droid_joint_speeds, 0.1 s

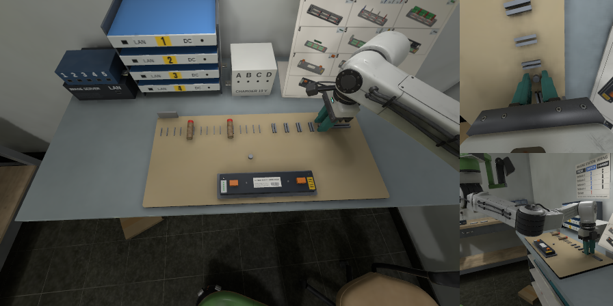R joints 39 72 -92 97 72 -90 128, 887 34 24, 0 0 -100, 94 35 0, 24. Torso joints 434. Base. Head 18 65. Camera 500 214 472, 40 13 -91, 31 -95 0

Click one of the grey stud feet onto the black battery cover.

[0.00, 0.00, 0.00, 0.00, 0.00, 0.00, 0.00, 1.00, 0.000, 0.000, 0.000, 0.00, 0.00, 0.00]
